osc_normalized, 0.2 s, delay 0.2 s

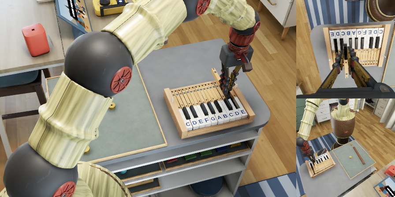R 584 -464 853, 0 2 -100, -28 96 2, 10. Base. Camera -278 -196 1754, 66 1 -75, 2 -100 1

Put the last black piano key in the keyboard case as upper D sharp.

[0.002, -0.049, -0.110, 0.000, 0.000, 0.000, 1.00, 0.000, 0.000, 0.000]
